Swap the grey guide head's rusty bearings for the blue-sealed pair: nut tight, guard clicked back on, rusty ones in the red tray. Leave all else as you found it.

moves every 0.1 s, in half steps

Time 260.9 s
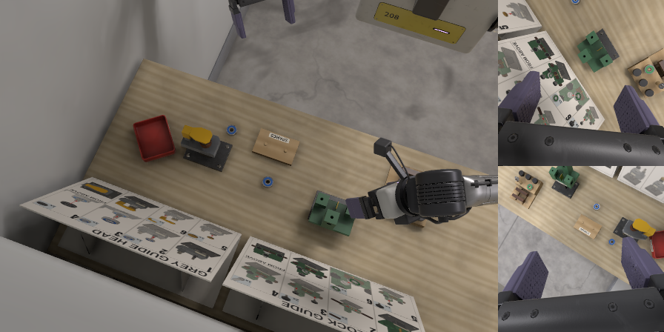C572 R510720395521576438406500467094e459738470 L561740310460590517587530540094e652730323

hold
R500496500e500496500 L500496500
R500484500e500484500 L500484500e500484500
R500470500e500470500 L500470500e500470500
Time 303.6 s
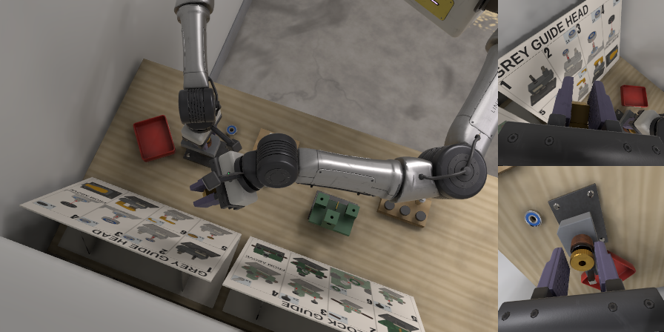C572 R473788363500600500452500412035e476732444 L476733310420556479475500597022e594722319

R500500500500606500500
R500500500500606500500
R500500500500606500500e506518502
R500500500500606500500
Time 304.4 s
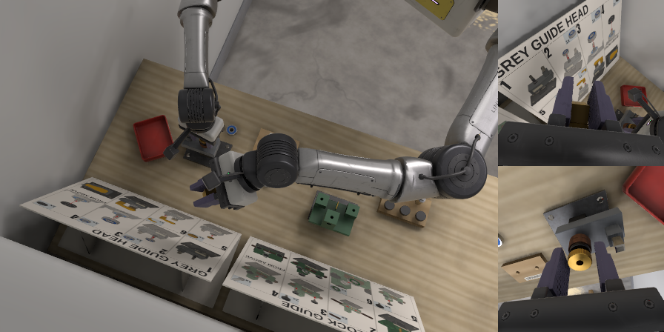C572 R473788363500600500413500549035e478738444 L476733310420556479475500597022e594722319

R500500498500606500500
R500500500500604500500
R500500500500606500500
R500500500500606500500
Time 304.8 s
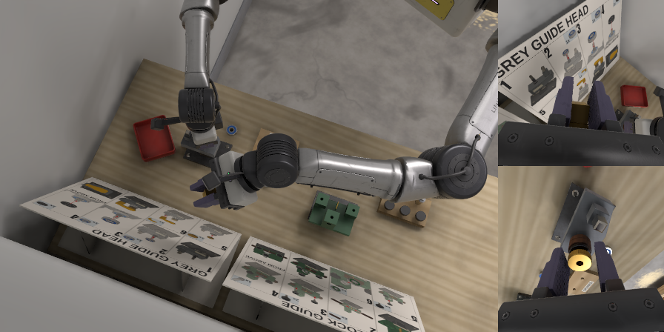C572 R473788363500600500484500599035e479741444 L476733310420556479475500597022e594722319

R500500500500604500500
R500502500500606500500
R500502500500606500500
R500500500500606500500
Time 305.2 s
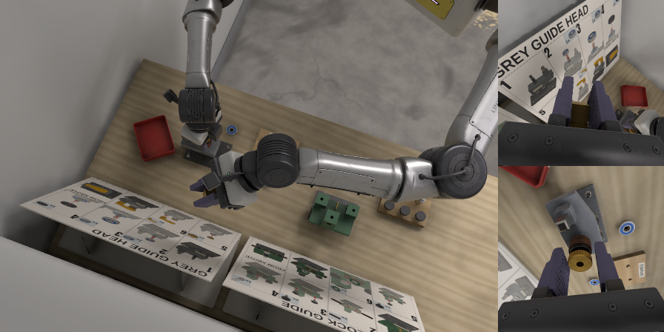C572 R473788362500600500559500581035e480744444 L476733310420556479475500597022e594722319

R500500500500606500500
R500500500500600500500
R500500500500576500500
R500500500500550500500e508516497
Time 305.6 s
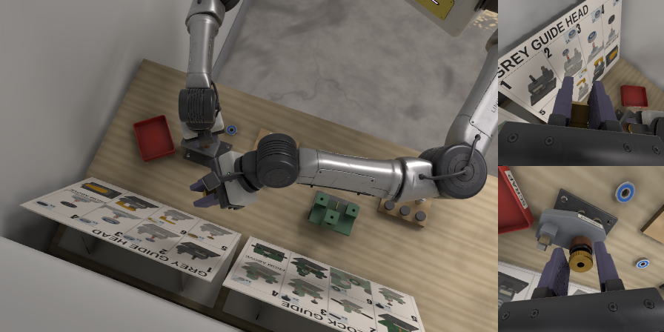C572 R473788363500600500597500523035e482747444 L476733310420556479475500597022e594722319

R500498498500536500500e527540490
R502498496500532500500e556572477
R502502498500534500500e574582469
R502504502500534500500e572568468
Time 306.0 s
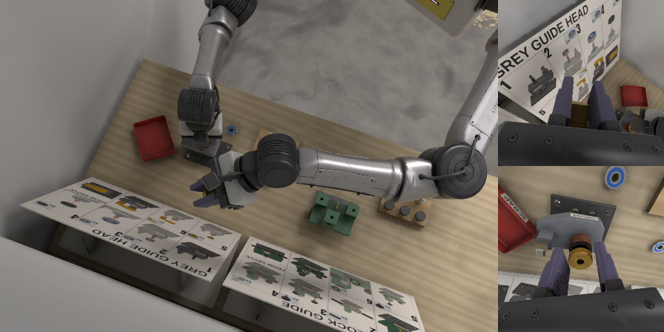C572 R473788362500600499600500500035e492760440 L476733310420556479475500597022e594722319

R500502504502520500500e545538479
hold
hold
R498500500500500500465
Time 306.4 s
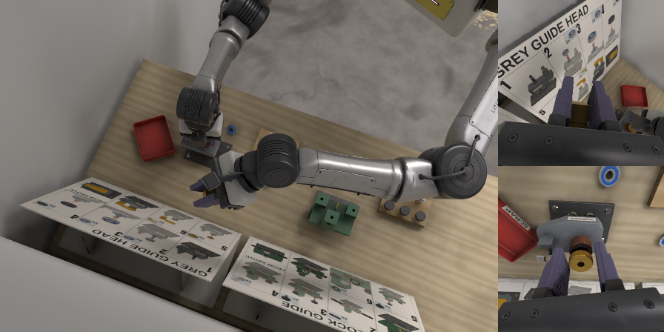C572 R473788363500600500599500488035e498765437 L476733310420556479475500597022e594722319

hold
hold
hold
hold
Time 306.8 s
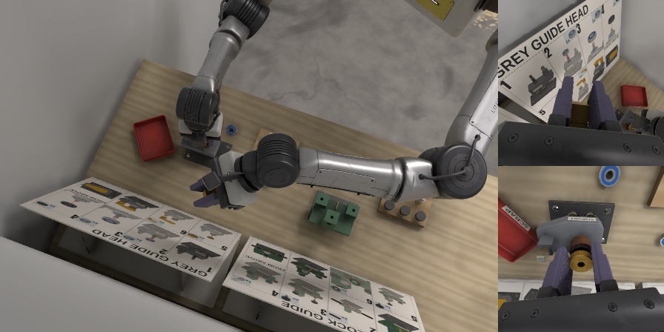C572 R473788362501600500599500487027e498765437 L476733310420556479475500597022e594722319

hold
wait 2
R500498500500456502500e477482513
R500498500500412502500e452462523
R500500500500396500500
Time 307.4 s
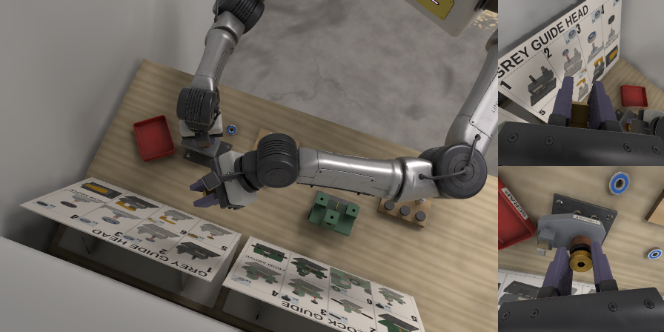C572 R473788362500600500600500509027e493761439 L476733310419556479475500597022e594722319

R500498500500394500500e459458517
R502500500500392500500e461456516
R502500500500392500500
R502500500500394500500
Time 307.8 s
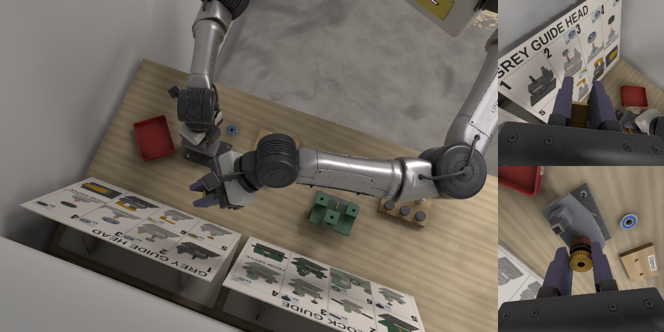C572 R473788362500600500555500583027e485753442 L476733310419556479475500597022e594722319

R502500500500394500500
R502500502500394500500
R502500502500394500500
R504500502500394500500
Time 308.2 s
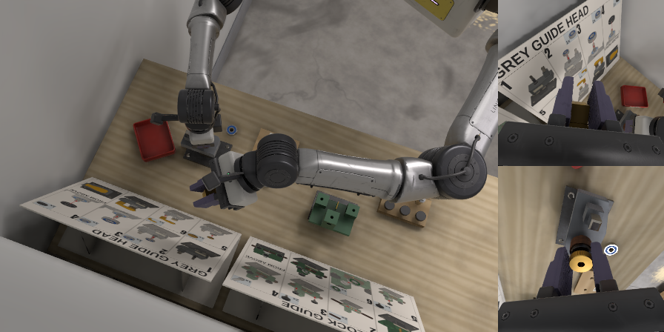C572 R473788362500600500489500599027e482748443 L476733310420556479475500597022e594722319

R504500502500394500500
R504500502500394500500
R502500504500394500500
R502500504500394500500
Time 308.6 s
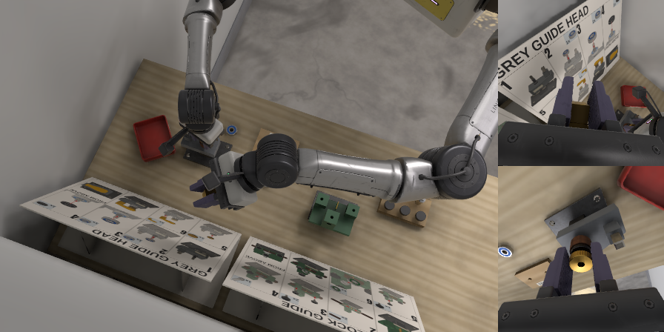C572 R473788362500600500416500554027e480744444 L476733310420556479475500597022e594722319

R502500504500394500500
R502500504502394500500
R502500504502394500500
R500500504500394500500
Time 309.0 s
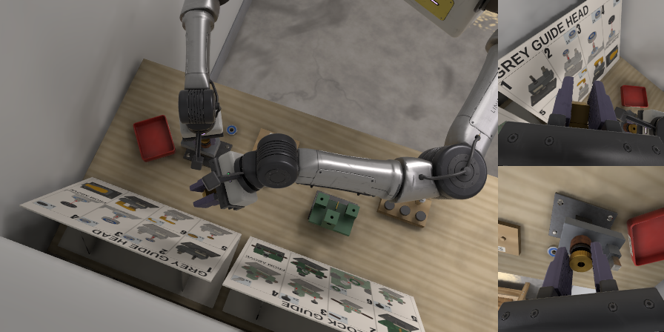C572 R473788362500600500403500477027e478740444 L476733310420556479475500597022e594722319

R500500504500396500500e496492502
R500500504502396500500
R500500504502394500500
R500500504500394502500
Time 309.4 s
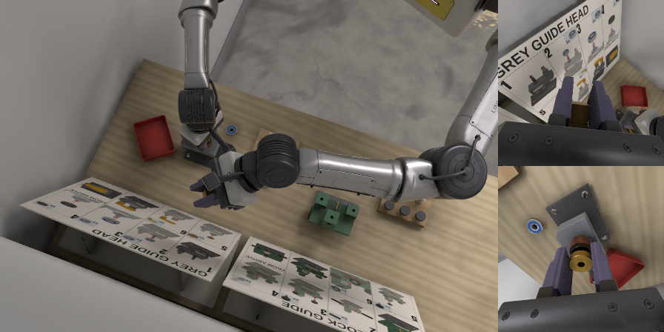C572 R474788362501600500448500415027e478738444 L476733310420556479475500597022e594722319

R498500504500394502500
R498500504502394500500
R498500502500394500500
R498500502500394500500
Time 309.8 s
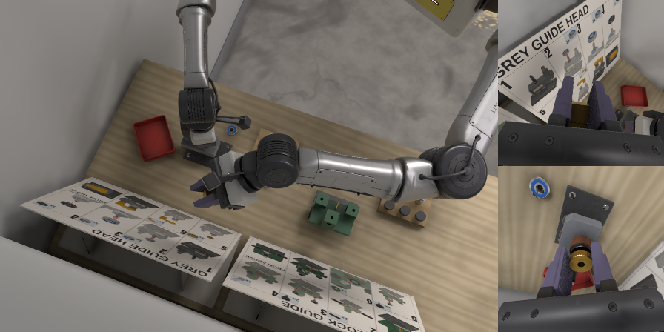C572 R474788362501600500525499403027e477735444 L476733310420556479475500597022e594722319

R498500502500396502500
R498500502500396502500
R498500502500396500500
R500500500500406500500
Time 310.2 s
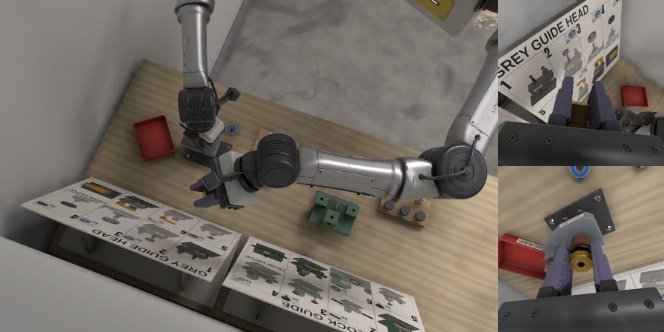C572 R473788362501600500586499449027e476732444 L476733310420556479475500597022e594722319

R500500500500418502500
R500500500500434500510e496480498
R500500500500462500509
hold
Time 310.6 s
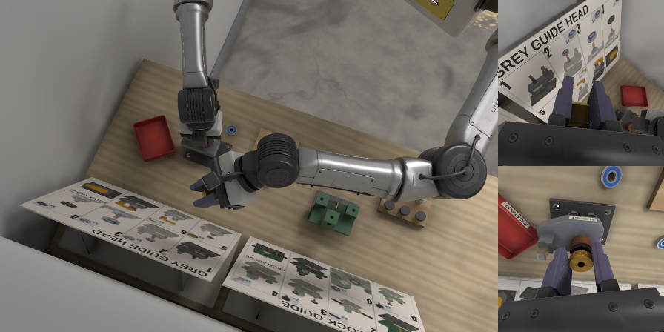C572 R473788362501600500600499494033e475729443 L476733310420556479475500597022e594722319

hold
R500498500500514500500
R500498500500552500500
R500500500500588500500
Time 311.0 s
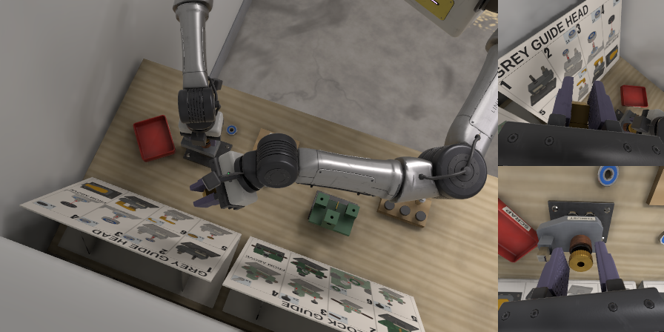C572 R473788362500600500597500478036e475730443 L476733310420556479475500597022e594722319

R500502500500604500500
R500502500500606500500
R500500500500606500500
R500500500500606500500
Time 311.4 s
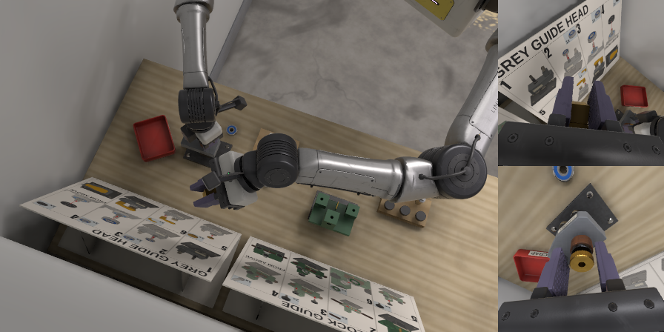C572 R473788362500600500553500415036e476731444 L476733310420556479475500597022e594722319

R500500500500606500500
R500500500500606500500
R500500500500606500500
R500500500500606500500
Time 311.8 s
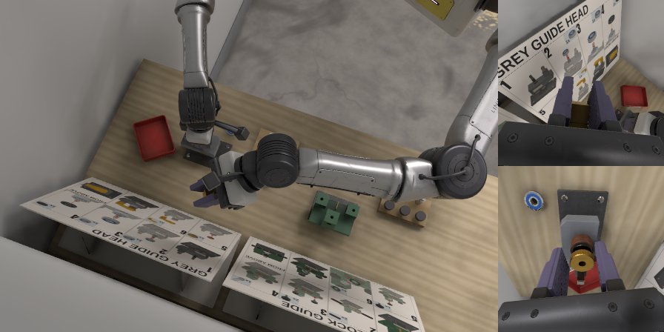C572 R473788362500600500486500401036e476733444 L476733310420556479475500597022e594722319

R500500500500606500500
R500500500500606500500
R500500500500606500500
R500500500500606500500
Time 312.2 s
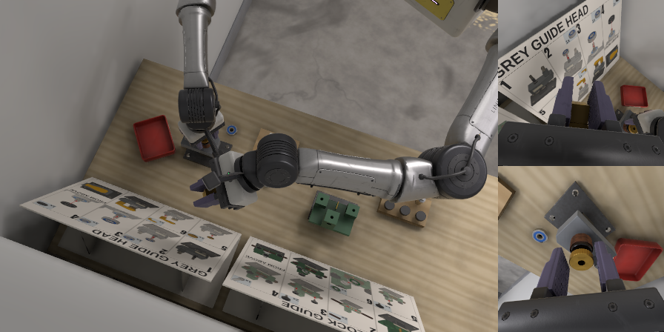C572 R473788362500600500414500449036e477735444 L476733310420556479475500597022e594722319

R500500500500604500500
R500500500500592500500
R500500500500552500500
R500500500500516500500
